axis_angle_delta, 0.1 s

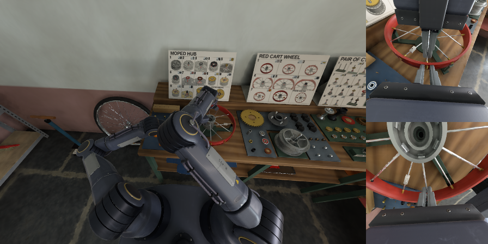R 479 -14 82, -15 24 -96, -86 -51 1, 2. L 452 29 79, 39 -64 -66, -86 -52 0, 13. Base. Head 5 52. Camera 48 8 679, 61 5 -79, 9 -100 0

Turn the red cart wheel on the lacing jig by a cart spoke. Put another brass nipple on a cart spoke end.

right position: 0.0 0.2 -0.1; rotation: 0.73 0.03 -0.69 0.3; gripper: 0.0
left position: 0.5 0.2 -1.0; rotation: -0.56 0.60 -0.58 0.3
base: 0.0 0.0 0.0
